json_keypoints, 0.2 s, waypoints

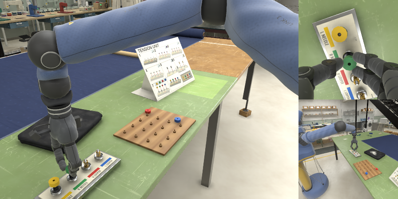R 778 -435 932, -1 0 -100, 85 -53 -1, 16, tips 0 -21 176, 15 18 177, -15 18 177. Base. Camera 358 16 1422, 31 -85 -43, -94 -35 0
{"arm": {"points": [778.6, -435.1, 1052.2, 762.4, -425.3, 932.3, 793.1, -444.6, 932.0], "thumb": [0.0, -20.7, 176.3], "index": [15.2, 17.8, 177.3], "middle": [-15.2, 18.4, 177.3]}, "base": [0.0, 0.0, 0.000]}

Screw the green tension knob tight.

{"arm": {"points": [779.1, -435.2, 1052.9, 769.0, -429.3, 932.9, 787.8, -440.9, 932.8], "thumb": [0.0, -19.7, 175.8], "middle": [-15.2, 18.0, 177.4]}}
